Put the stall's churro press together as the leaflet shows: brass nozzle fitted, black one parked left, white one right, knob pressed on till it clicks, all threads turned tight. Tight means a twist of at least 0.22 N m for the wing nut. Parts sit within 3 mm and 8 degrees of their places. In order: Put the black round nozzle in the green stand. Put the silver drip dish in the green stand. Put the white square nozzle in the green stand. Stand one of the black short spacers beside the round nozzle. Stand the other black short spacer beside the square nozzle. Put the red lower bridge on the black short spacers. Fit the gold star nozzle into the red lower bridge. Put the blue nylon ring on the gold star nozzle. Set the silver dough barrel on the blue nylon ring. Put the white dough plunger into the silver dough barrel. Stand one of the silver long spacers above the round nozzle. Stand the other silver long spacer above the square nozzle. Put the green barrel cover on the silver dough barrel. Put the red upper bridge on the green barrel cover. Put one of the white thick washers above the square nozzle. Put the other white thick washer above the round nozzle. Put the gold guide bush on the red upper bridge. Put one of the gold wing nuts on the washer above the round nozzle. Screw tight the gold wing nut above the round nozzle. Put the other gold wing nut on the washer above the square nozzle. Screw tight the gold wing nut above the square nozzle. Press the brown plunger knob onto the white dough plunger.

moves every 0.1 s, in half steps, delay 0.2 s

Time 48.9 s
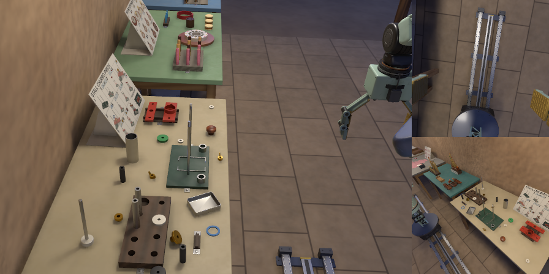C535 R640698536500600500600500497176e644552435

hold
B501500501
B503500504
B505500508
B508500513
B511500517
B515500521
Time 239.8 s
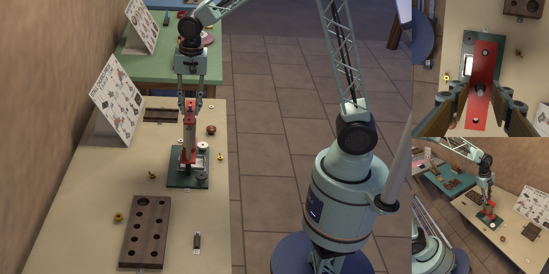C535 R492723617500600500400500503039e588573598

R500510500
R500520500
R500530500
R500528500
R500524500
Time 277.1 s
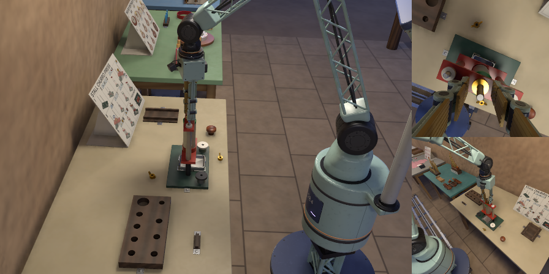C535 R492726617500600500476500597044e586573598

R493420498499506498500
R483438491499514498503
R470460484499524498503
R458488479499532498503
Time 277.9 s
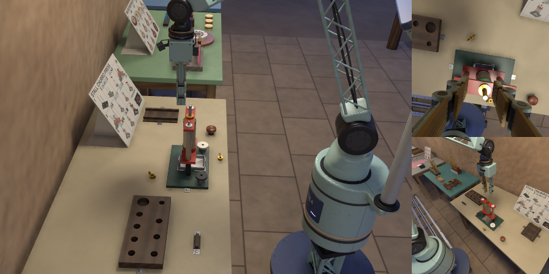C535 R482708612501600500503500600047e589572595

R456602478499534502500
R458604479499532502500
R460606479499532504500
R461606480499532504500
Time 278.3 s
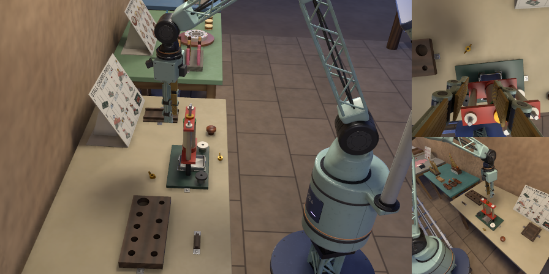C535 R473727607502600500529499596047e573579595

R463606480499530504500
R461604480501530504500
R463602480501530504500
R464594484499528504500
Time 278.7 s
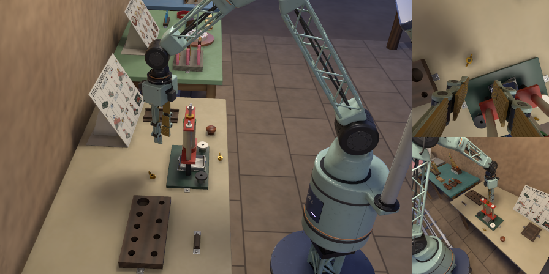C535 R465749603502600500550499587047e557589595

R469586486499526504500
R475570487499520504500
R479556487499516504500
R485540492499512504500
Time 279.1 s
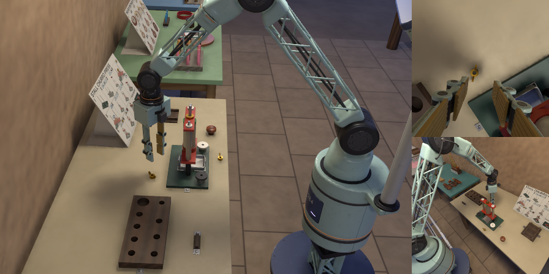C535 R457768600502600500566499575047e542600594

R491526497499508504500
R496514499
hold
hold
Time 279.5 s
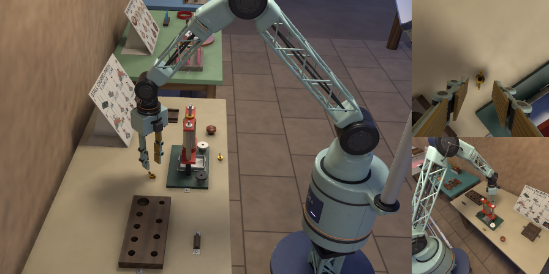C535 R455775598501600500572500570047e536605593

hold
hold
R502510499
R502524499500498500500
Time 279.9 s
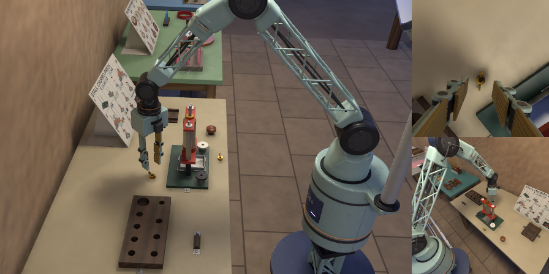C535 R454776598500600500572500570047e536605593

R500544500
R498556501500496500500
R500554500
R500544500
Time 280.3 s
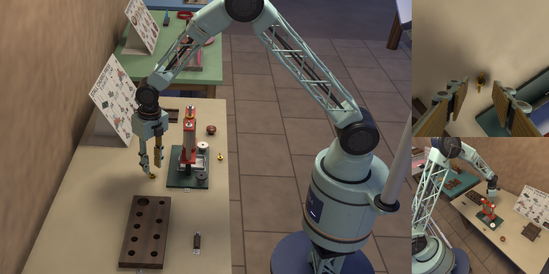C535 R455782598500600500571500570047e533608593

R500528500
R500522500
R500510500
hold
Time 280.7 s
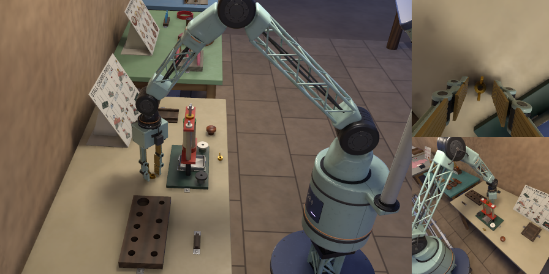C535 R455791598500600500570500571047e528613594

R500500500500500500497
R500500500
hold
hold
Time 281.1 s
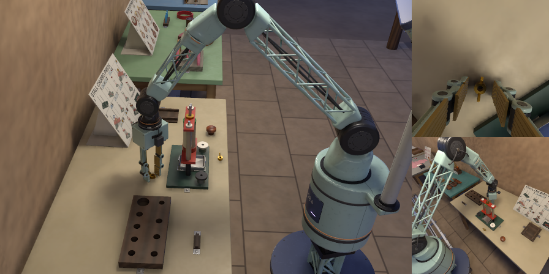C535 R455791598500600500570500571045e527614594

hold
R500500500500500500460
R500500500500500500460
R500500500500500500465
hold
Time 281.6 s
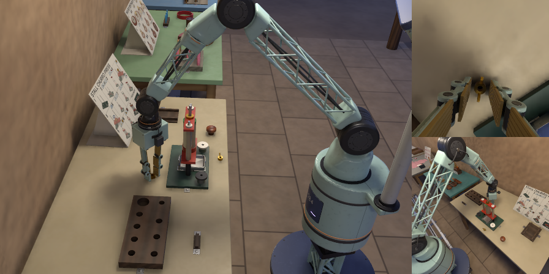C535 R455791598500600500570500571028e527614594

hold
hold
R500494500
R500480500
R504456501
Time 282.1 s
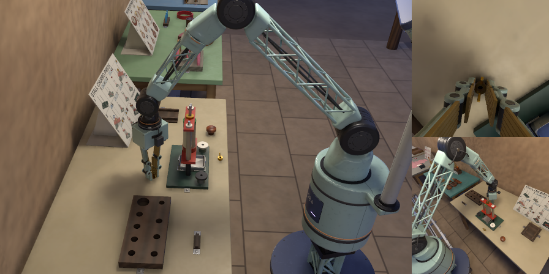C535 R455791598500600500570500571021e527614594

R509430502
R517410501500502500500
R525396501
R534392500501504498500
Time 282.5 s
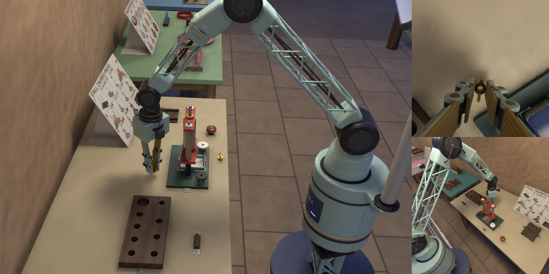C535 R456780599499600500570501571021e532608594

R536392502
R536394502499504496500
R539394503
R539394503499504496500
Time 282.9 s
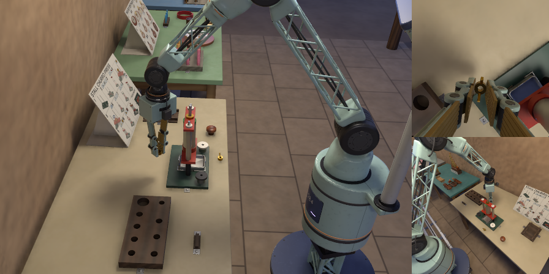C535 R463758599498600500572501569021e548594593

R538392501501504496500
R536394502
R536400502501502496500
R532414501499504496500
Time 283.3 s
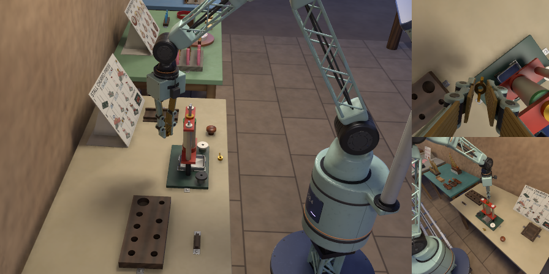C535 R470735599498600500574501567021e566583592

R527428500
R532442501499502496500
R545454503501504496500
R556464504499506496500
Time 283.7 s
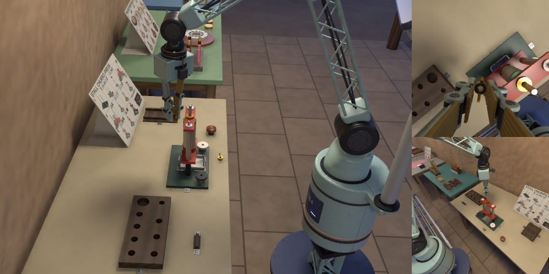C535 R477718600498600500575501566021e580576591

R557472504499506498500
R549482504
R534488502501502496500
R517494501501502496500
